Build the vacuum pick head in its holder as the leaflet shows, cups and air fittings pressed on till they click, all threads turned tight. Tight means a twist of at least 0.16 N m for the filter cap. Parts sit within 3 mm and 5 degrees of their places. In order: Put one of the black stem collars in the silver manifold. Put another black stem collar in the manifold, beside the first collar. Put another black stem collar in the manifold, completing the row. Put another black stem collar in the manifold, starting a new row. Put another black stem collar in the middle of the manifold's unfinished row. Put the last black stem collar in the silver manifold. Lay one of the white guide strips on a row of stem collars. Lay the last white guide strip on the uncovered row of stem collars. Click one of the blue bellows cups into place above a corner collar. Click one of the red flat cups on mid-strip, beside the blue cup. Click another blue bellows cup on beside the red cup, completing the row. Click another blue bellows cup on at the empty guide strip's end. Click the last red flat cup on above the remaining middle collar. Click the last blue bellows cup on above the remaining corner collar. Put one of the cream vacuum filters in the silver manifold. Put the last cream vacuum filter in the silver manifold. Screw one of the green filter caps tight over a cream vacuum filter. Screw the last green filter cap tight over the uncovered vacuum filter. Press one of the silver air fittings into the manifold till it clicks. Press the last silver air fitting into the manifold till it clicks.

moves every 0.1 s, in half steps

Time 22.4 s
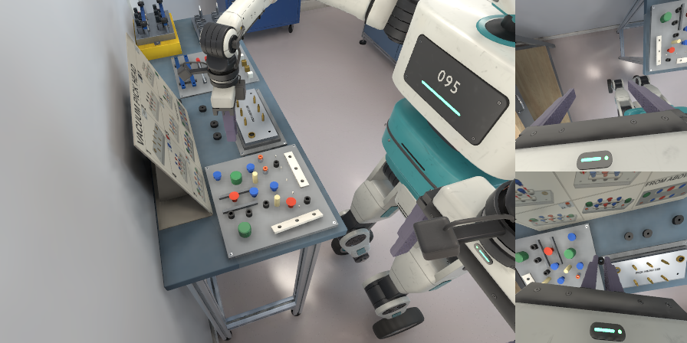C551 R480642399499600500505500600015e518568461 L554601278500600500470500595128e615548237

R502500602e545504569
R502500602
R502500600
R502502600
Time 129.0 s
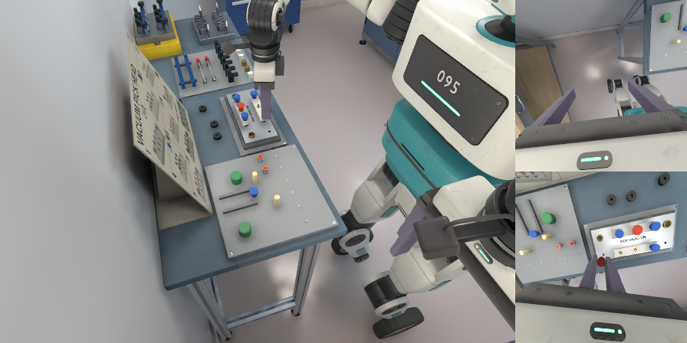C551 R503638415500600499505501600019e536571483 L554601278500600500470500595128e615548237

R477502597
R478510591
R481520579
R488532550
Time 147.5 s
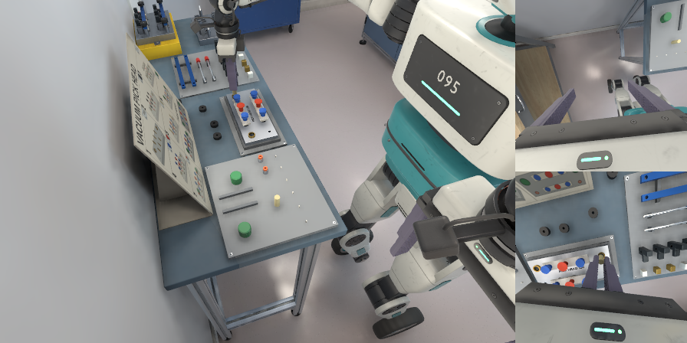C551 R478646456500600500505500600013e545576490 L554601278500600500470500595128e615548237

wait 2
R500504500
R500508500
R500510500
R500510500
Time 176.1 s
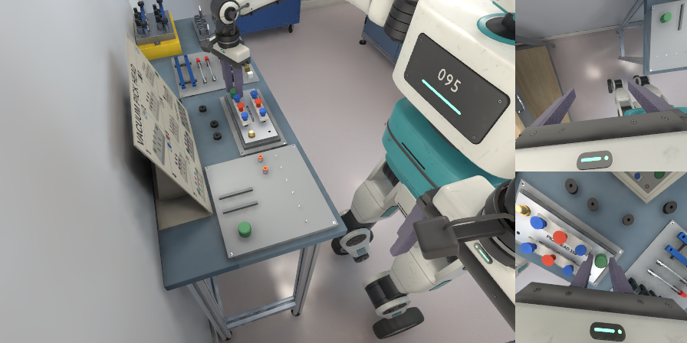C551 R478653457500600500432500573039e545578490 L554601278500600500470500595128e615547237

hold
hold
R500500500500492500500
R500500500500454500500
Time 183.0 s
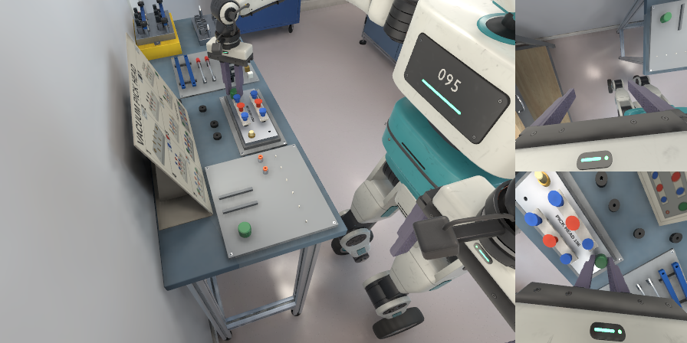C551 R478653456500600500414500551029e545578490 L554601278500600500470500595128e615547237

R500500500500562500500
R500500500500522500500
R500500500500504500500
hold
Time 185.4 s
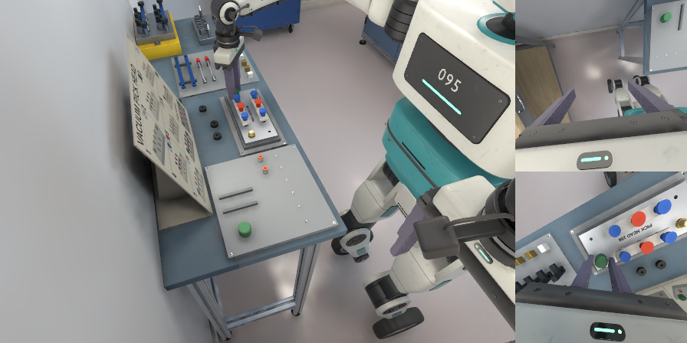C551 R478653457500600500471500404036e545578490 L554601278500600500470500595128e615547237

R500500500500500500485
hold
hold
hold
hold
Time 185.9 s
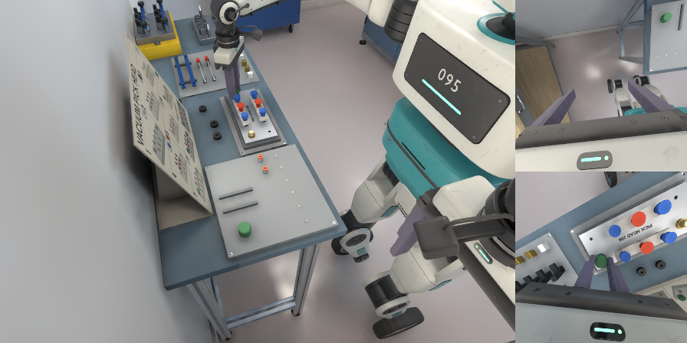C551 R478653457500600500471500404029e545578490 L554601278500600500470500595128e615547237

hold
R500500500500508500500
R500500500500546500500
R500500500500586500500
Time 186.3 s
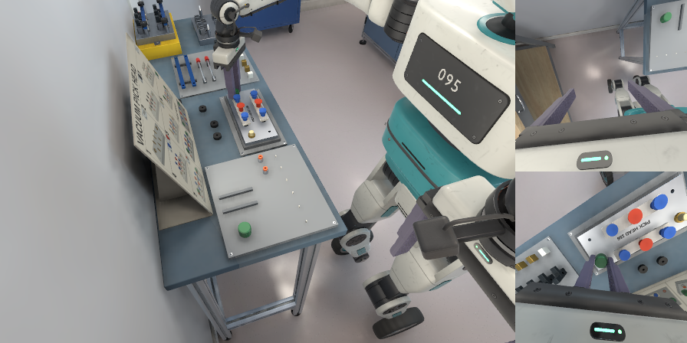C551 R478653457500600500457500410029e545578490 L554601278500600500470500595128e615547237

R500500500500606500500
R500500500500610500500e498494499 Le500500500
R500500500500608500500
R500500500500608500500
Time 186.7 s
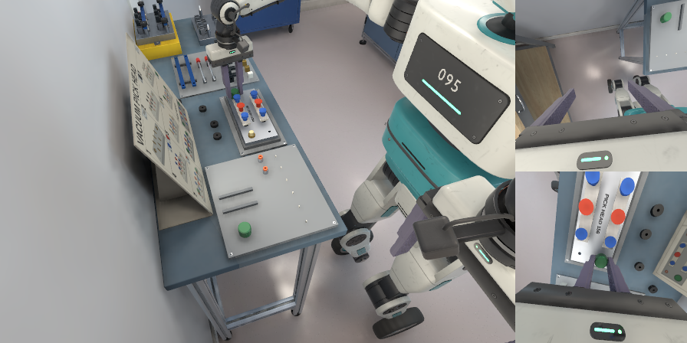C551 R478653457500600500405500469029e545578490 L554601278500600500470500595128e615547237

R500500500500610500500
R500500500500602500500
R500500500500564500500
hold
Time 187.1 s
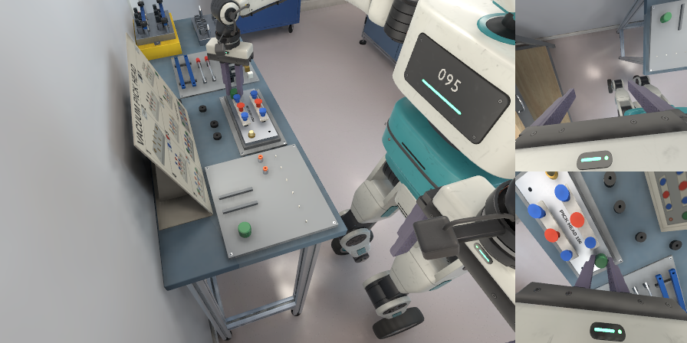C551 R478653457500600500406500535029e545578490 L554601278500600500470500595128e615547237

hold
hold
R500500500500518500500
R500500500500532500500
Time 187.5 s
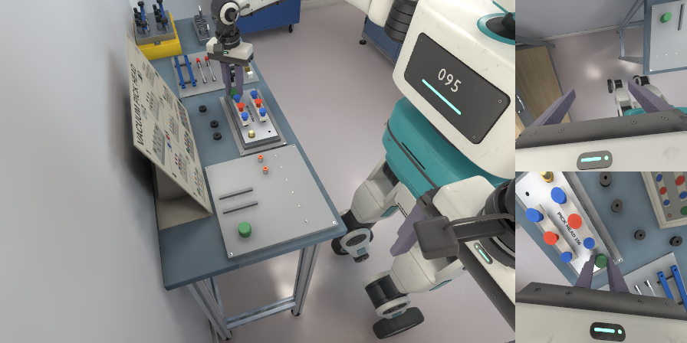C551 R478653457500600500409500540029e545578490 L554601278500600500470500595128e615547237

R500500500500524500500
hold
hold
R500500500500502500510
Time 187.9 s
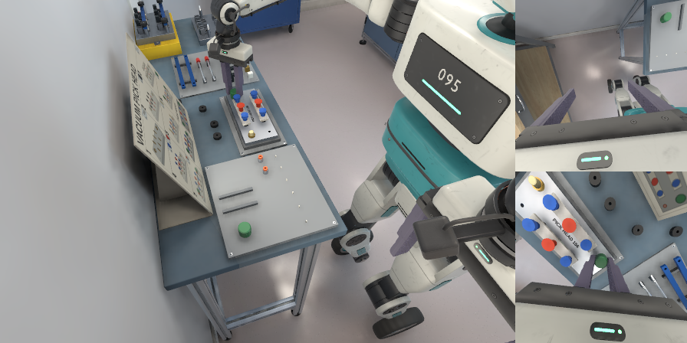C551 R478653457500600500413500549029e545578490 L554601278500600500470500595128e615547237

R500500500500502500507
hold
hold
hold
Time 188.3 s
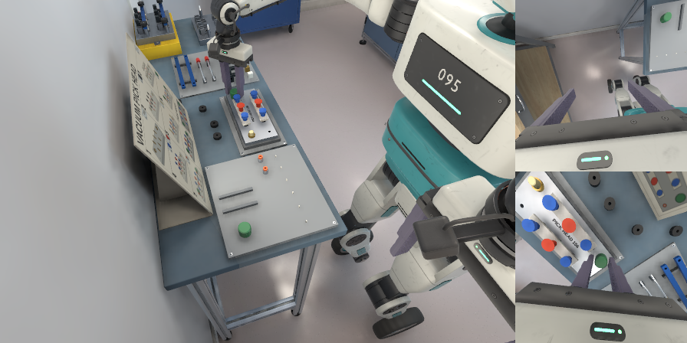C551 R478653457500600500413500550036e545578490 L554601278500600500470500595128e615547237

hold
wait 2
R500478500
R500454496500500500504
R501438478
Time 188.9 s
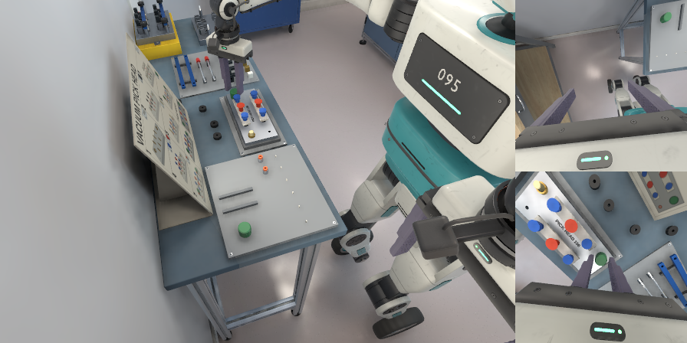C551 R478649456500600500413500550036e545578490 L553601278500600500470500595128e615547237

R505436456500494500500
R507458428500460500500e473482481
R508486407501422498500e463482474
R510500397501406498500e454486466
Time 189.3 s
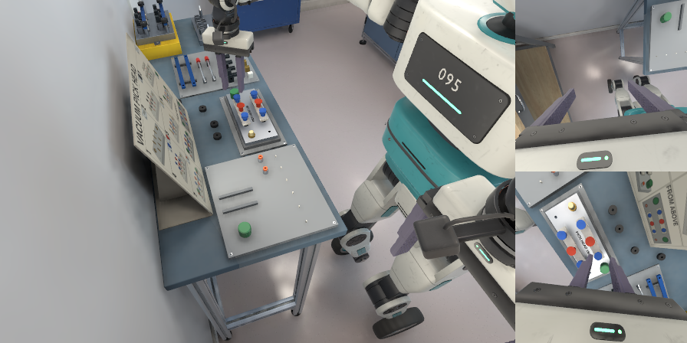C551 R479639442499600500402499521040e540574486 L554601278500600500470500595128e615547237

R511502395500404500500
R510502397498404499500
R510502397498404499500
R508500396498404499500
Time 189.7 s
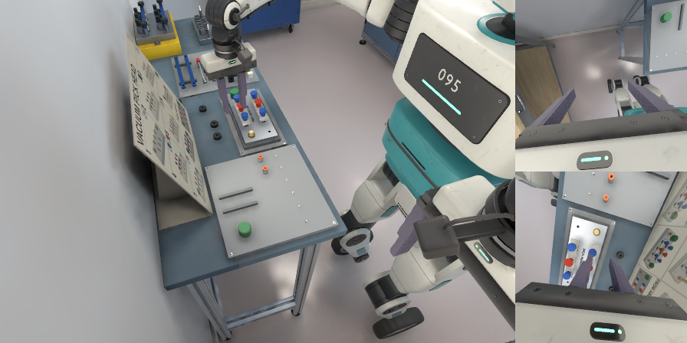C551 R481640419500600500413500450040e529573477 L554601278500600500470500595128e615547237

R510502397500404500500e451488440
R510500397500406500500
R510500397498406499500
R510502397498404499500
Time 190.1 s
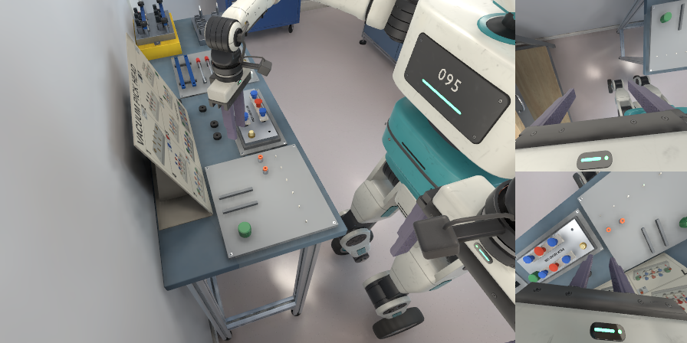C551 R483640399500600501460501408040e518571462 L554601278500600500470500595128e615547237

R508500396497404501500
R508500396497404501500
R510500397497404501500e472496417
R510502397499404502500e476498412
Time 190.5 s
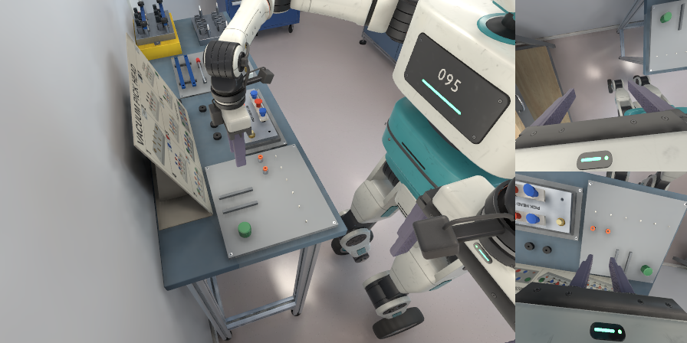C551 R485640373500600500541500409040e510571443 L554601278500600500470500595128e615547237

R509502399499404502500e482502410
R509506399498404499500e488504406
R509512399498404499500
R509522403499404502500
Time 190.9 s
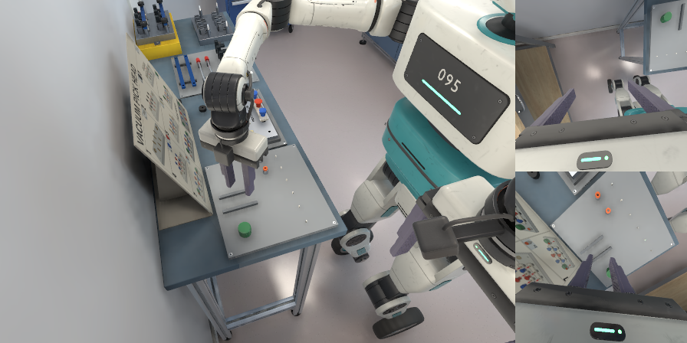C551 R487642350501600500592499460040e507572422 L554601278500600500470500595128e615547237

R508528411499404502500
R505528432497404501500
R503522455497410501500
R501514478497446501500
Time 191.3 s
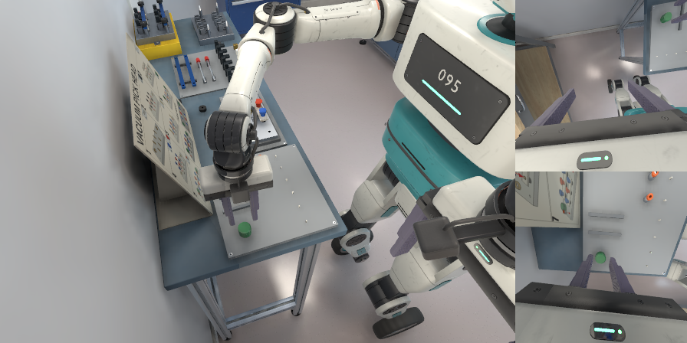C551 R489647335500600500595500530040e508576407 L553601278500600500470500595128e615547237

R501504494499482502500
R500500500
R500500500500500500500
hold
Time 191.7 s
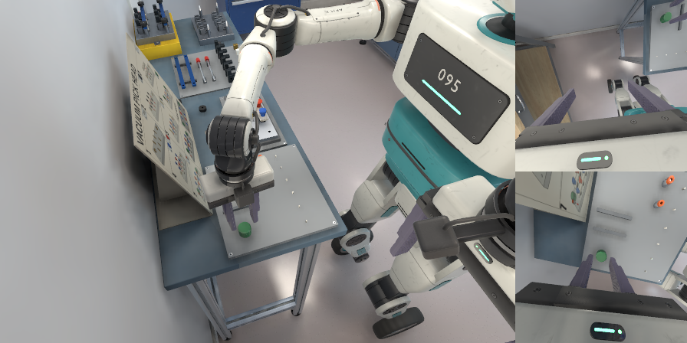C551 R489648334500600500593500538040e508576406 L554601278500600500470500595128e615547237

hold
R500512500
R502526501
R502534501
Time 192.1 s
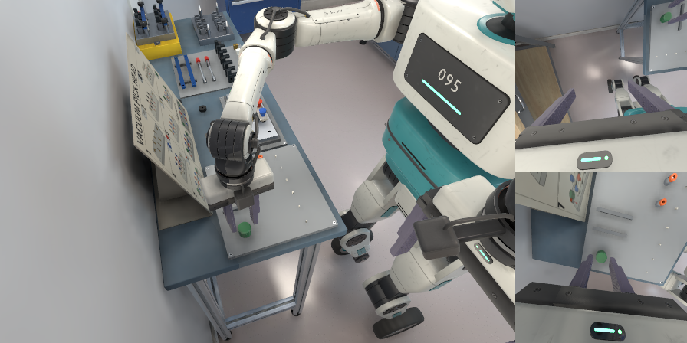C551 R489651334500600500593500538040e508578406 L554601278500600500470500595128e615547237

R499534502
R500530500
R500522500
hold
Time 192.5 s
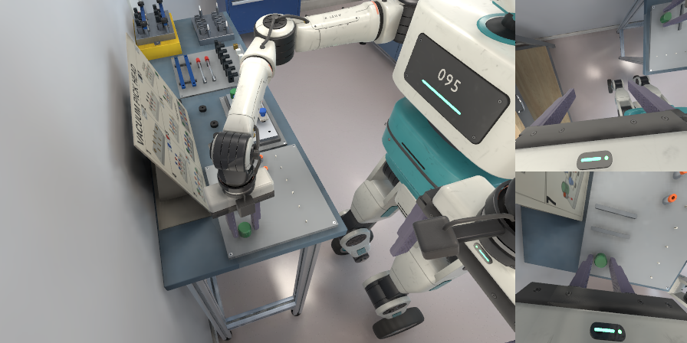C551 R489657334500600500593500538040e508581406 L554601278500600500470500595128e615547237

hold
R500500500500500500481
hold
hold
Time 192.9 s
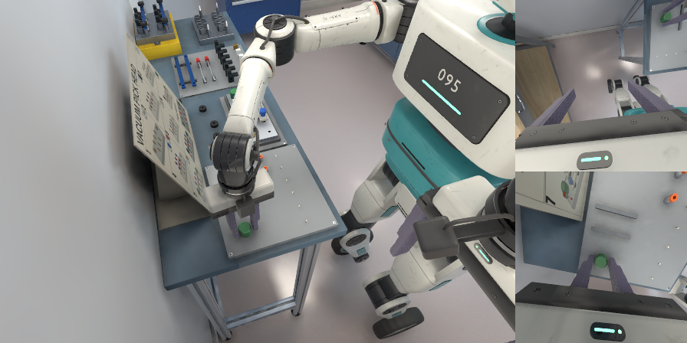C551 R489657334500600500593500538037e508581406 L554601278500600500470500595128e615547237

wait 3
R500500500500500500491
hold
hold
R500478500
R500452500
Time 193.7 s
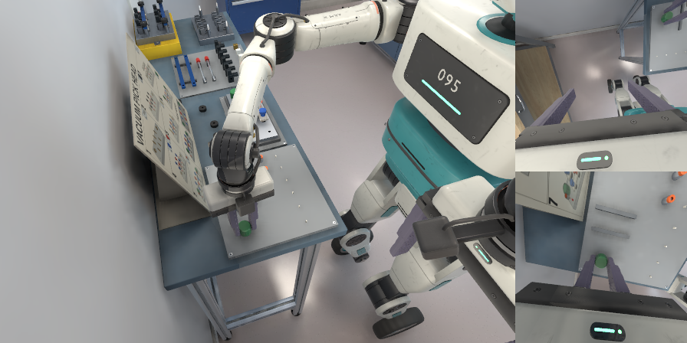C551 R489654334500600500593500538029e508580406 L553601278500600500470500595128e615547237

R498426504
R500416513500494500500
R502432545500468500500
R504460579501442498500
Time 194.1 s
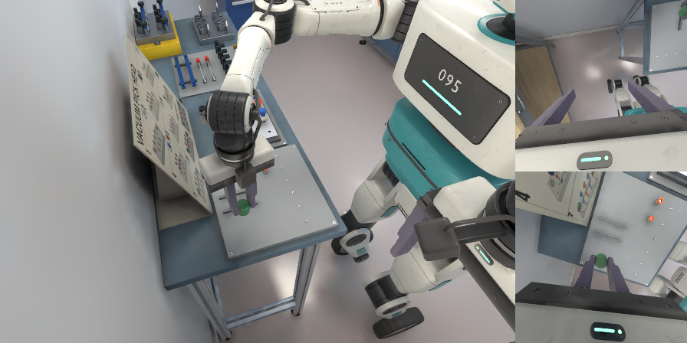C551 R489639341499600500585501553029e508572412 L554601278500600500470500595128e615547237

R504482597501430498500
R503496603501426498500
R505502604503426499500
R505502604503426499500
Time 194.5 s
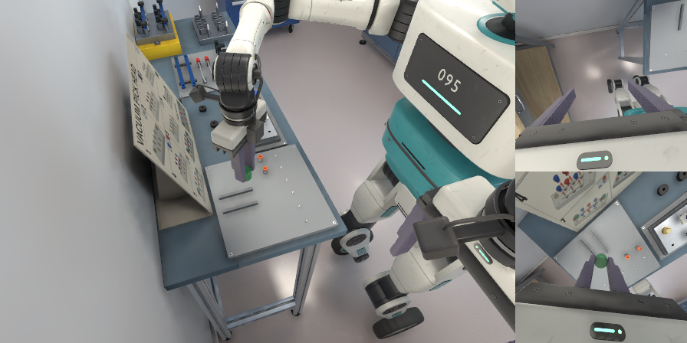C551 R490637363499600499544501590029e508572434 L553601278500600500470500595128e615547237

R503502603503426499500
R504502605501426498500
R504502605501426498500e536500594
R504502605503428499500
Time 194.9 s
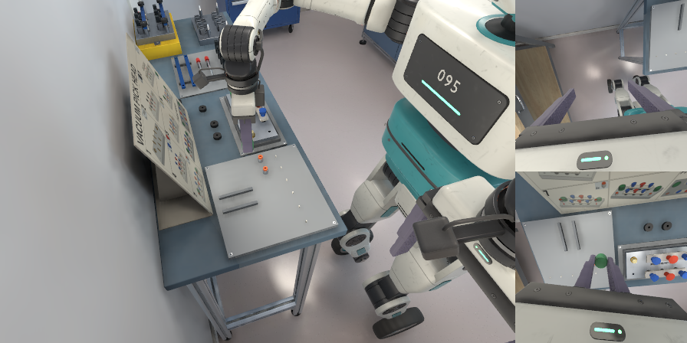C551 R491638386499600499489501599029e514573455 L554601278500600500470500595128e615547237

R503500603503428499500
R502504600503426499500
R503520589503426499500
R503536574502432501500
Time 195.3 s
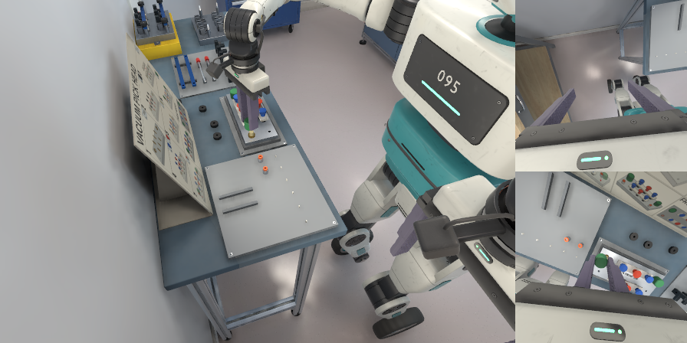C551 R492639405500600500444500583029e525576472 L554600278500600500470500595128e615547237

R502544543500456500500
R500540513
R500524500
R500508500
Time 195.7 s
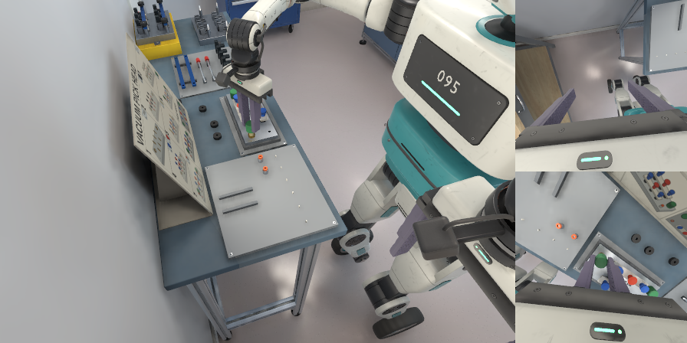C551 R492647410500600500429500570029e528579476 L553601278500600500470500595128e615547237

R500502500
hold
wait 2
R500502500
R500508500
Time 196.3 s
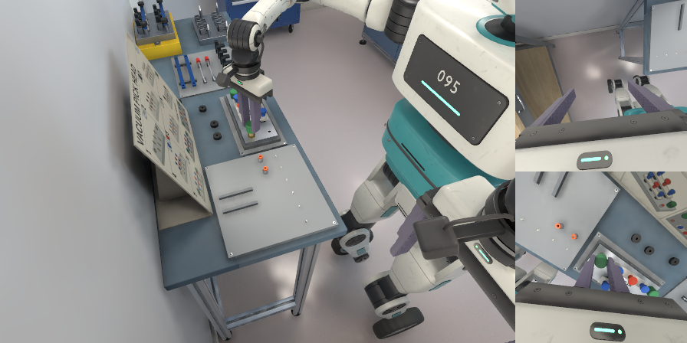C551 R492648410500600500429500571029e528579476 L554601278500600500470500595128e615547237

R500518500
R500524500
R500520500
R500512500500508500500e498496499
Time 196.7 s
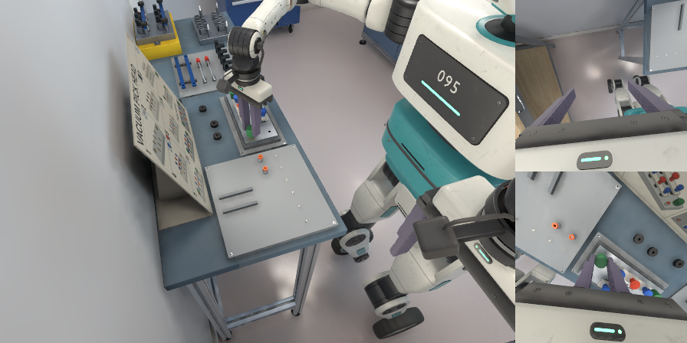C551 R492652410500600500429500571029e528580476 L553601278500600500470500595128e615547237

R500506500500546500500
R500502500500586500500
R500502500500602500500
R500502500500606500500
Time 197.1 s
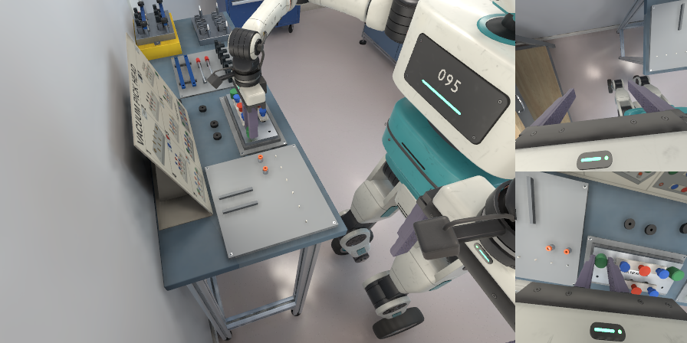C551 R492652410500600500466500594029e528580476 L554601278500600500470500595128e615547237

R500502500500608500500
R500502500500608500500e498496499
R500502500500608500500
R500502500500608500500
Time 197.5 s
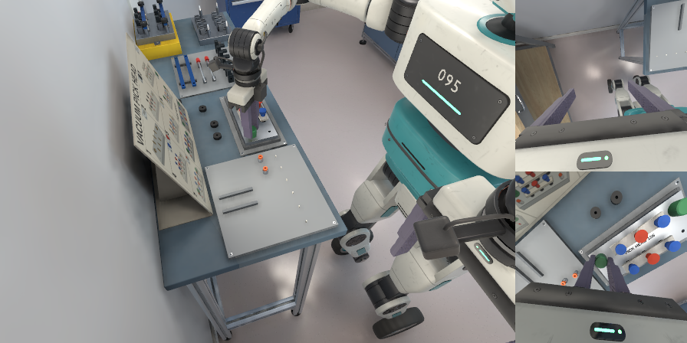C551 R492652410500600500545500589029e528580476 L554601278500600500470500595128e615547237

R500502500500606500500
R500502500500606500500
R500502500500608500500e497498497
R500502500500608500500
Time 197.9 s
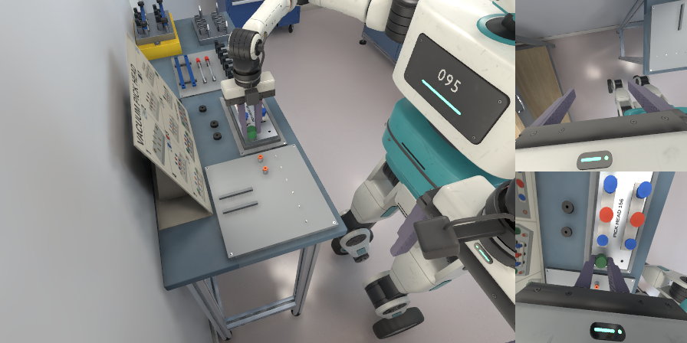C551 R492652410500600500598500518029e528580476 L554600278500600500470500595128e615547237

R498504499500606500500
R498502499500606500500
R498502499500608500500
R498504499498608499500e500498500
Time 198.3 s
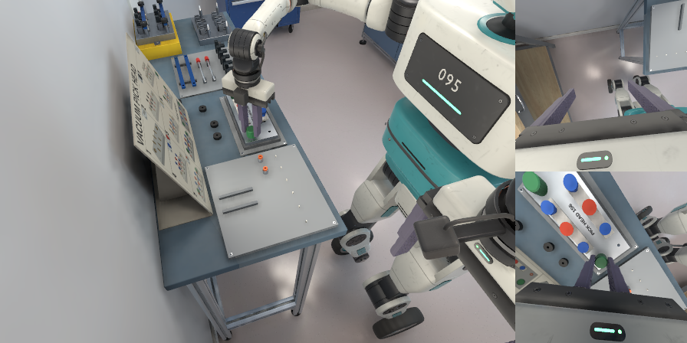C551 R492652410500600500581500441029e528581476 L554601278500600500470500595128e615547237

R498504499500606500500
R498502499500606500500
R498502499500608500500
R498502499499608502500
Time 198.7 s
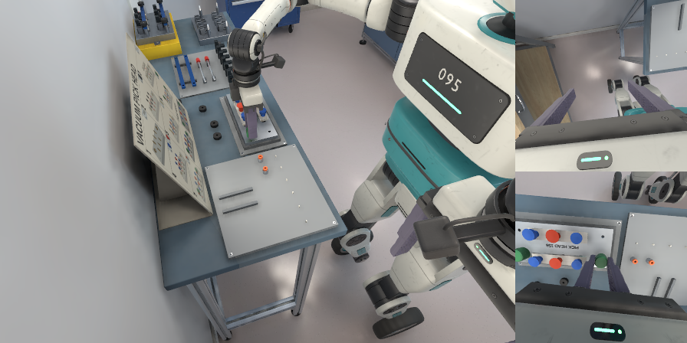C551 R492653410500600500513500401029e528581476 L554601278500600500470500595128e615547237

R498502499499608502500e500498500
R498502499500608500500
R498502499500606500500
R500502500500606500500
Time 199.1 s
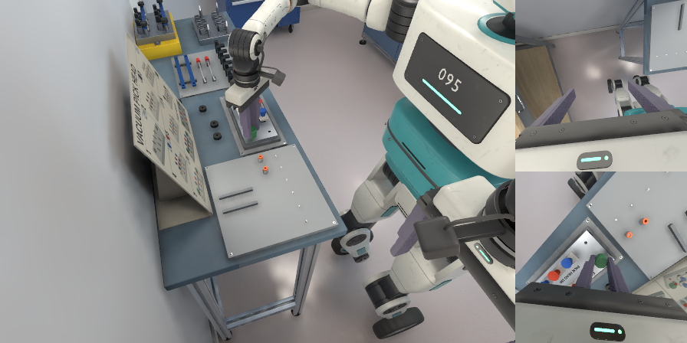C551 R492653410500600500444500417029e528581476 L554601278500600500470500595128e615547237

R500502500500608500500e500500500
R500502500500608500500
R500502500500606500500
R500502500500600500500e498496499
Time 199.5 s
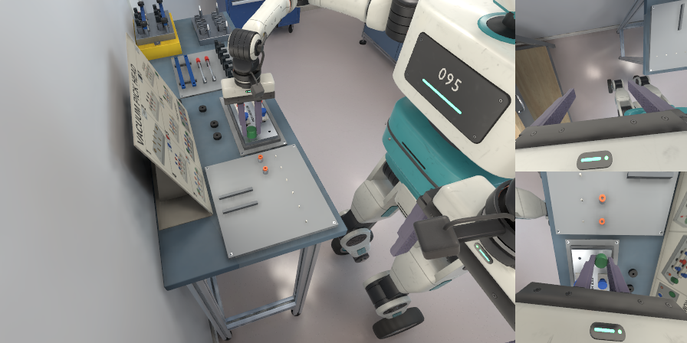C551 R492653410500600500400500493029e528581476 L554601278500600500470500595128e615546237

R500502500500562500500
R500502500500522500500
hold
hold
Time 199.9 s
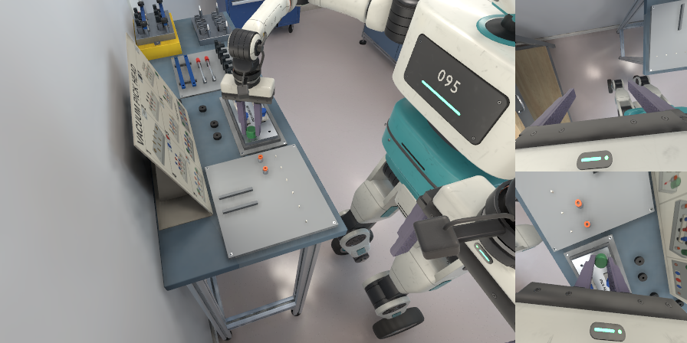C551 R492653410500600500402500522029e528580476 L554601278500600500470500595128e615547237

R500502500500498500510
R500502500500498500507
hold
hold
R500500500500492500500
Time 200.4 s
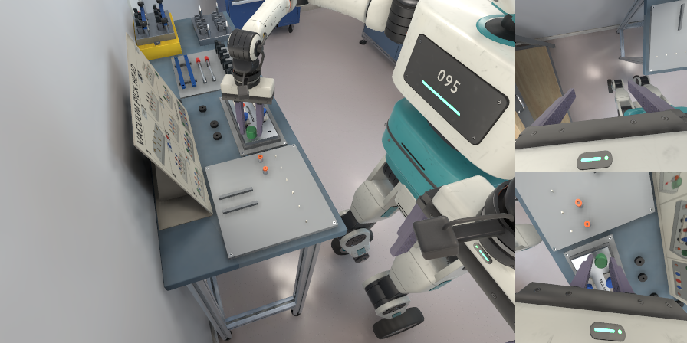C551 R492653410500600500402500521036e528581476 L553601278500600500470500595128e615547237

R500500500500454500500
R498498499500412500500
R498498499500394500500
R500500500500392500500
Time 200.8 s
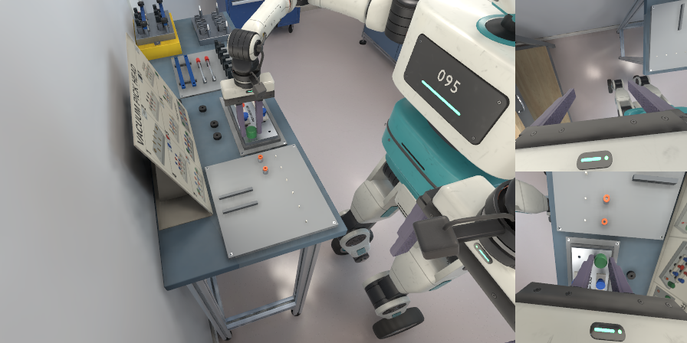C551 R492653410500600500406500467036e528581476 L554601278500600500470500595128e615547237

R500500500500392500500
R500498500499390502500e503494503
R500500500499390502500
R500500500500390500500
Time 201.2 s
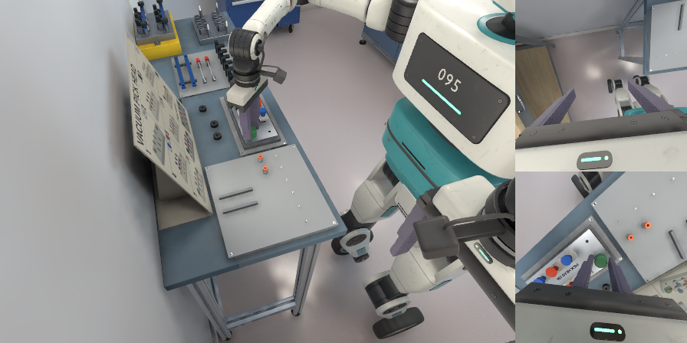C551 R492653410500600500461500408036e528580476 L554600278500600500470500595128e615546237

R500500500500392500500
R500500500500392500500
R500500500500390500500e498492499
R500500500500390500500
